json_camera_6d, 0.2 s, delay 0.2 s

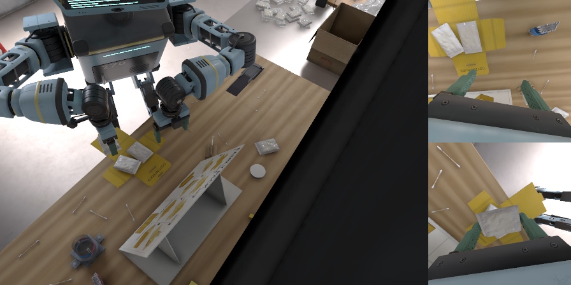R -358 -1 1089, -7 57 82, -53 -72 45, 83. L -150 -35 1130, -9 56 82, 82 -43 39, 98. Base. Camera 1048, 8 -57 -82
{"right": {"position": [-0.358, -0.001, 1.089], "rotation": [-0.848, 0.397, -0.352, -0.525, -0.721, 0.452], "gripper": 0.083}, "left": {"position": [-0.150, -0.035, 1.130], "rotation": [-0.569, -0.708, 0.419, 0.817, -0.428, 0.386], "gripper": 0.098}, "base": [0.000, 0.000, 0.000]}

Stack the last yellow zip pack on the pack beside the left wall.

{"right": {"position": [-0.300, 0.011, 1.087], "rotation": [-0.581, 0.645, -0.496, -0.811, -0.510, 0.287], "gripper": 0.080}, "left": {"position": [-0.039, -0.036, 1.145], "rotation": [-0.991, -0.136, -0.018, 0.101, -0.816, 0.570], "gripper": 0.098}, "base": [0.000, 0.000, 0.000]}
